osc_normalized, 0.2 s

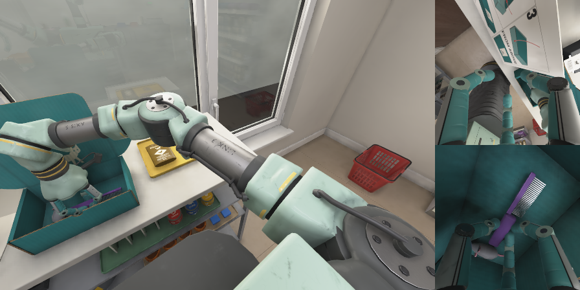R 525 110 837, 1 -1 -100, -100 6 -1, 18, tips 0 -23 146, 11 10 143, -9 10 143. L 490 350 1112, 0 0 -100, 100 -6 0, 52, tips 0 34 147, 30 -17 147, -30 -17 147. Base. Camera 94 -47 1288, 61 -45 -65, -59 -81 0

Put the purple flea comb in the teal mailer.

[0.000, 0.000, 0.000, 0.000, 0.000, 0.000, 0.96, 0.000, -0.037, 0.017, 0.000, 0.025, 0.006, -0.003, 0.031, 0.011, 0.002, 0.001, -0.001, 0.000, 0.000, 0.000, 0.26, 0.000, 0.000, 0.000, 0.000, 0.000, 0.000, 0.000, 0.000, 0.000, 0.000, 0.000, 0.000]
